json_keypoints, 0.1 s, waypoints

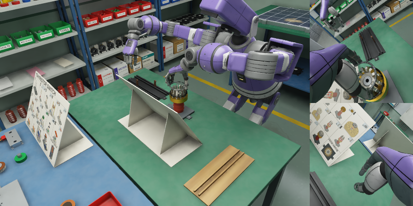R 436 -437 202, 0 0 -100, 91 42 0, 11, tips 15 29 124, 15 66 126, 7 44 74, -10 40 66. L 374 -141 169, 0 0 -100, -12 99 0, 78, tips 15 -2 125, 21 -95 126, 4 -96 126, -13 -91 122. Base. Camera 1094 594 794, -49 -65 -58, -76 64 -7
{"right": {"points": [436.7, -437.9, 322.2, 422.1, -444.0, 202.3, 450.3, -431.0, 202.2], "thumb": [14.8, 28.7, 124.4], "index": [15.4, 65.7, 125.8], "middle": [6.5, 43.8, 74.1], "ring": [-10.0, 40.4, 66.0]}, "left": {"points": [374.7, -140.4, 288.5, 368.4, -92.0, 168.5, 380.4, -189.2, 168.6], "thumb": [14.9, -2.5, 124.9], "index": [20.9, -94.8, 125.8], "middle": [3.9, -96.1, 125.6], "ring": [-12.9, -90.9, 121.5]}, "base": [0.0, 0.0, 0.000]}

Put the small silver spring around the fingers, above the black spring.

{"right": {"points": [436.8, -437.8, 322.2, 422.0, -444.0, 202.2, 450.4, -431.1, 202.1], "thumb": [14.7, 28.8, 124.4], "index": [15.2, 65.8, 125.8], "middle": [6.5, 43.9, 74.3], "ring": [-9.9, 40.4, 65.5]}, "left": {"points": [374.4, -137.7, 286.4, 369.1, -96.4, 166.4, 379.3, -179.3, 166.5], "thumb": [14.8, -22.6, 124.9], "index": [20.4, -83.4, 126.7], "middle": [3.6, -89.7, 125.7], "ring": [-12.7, -88.7, 121.6]}}
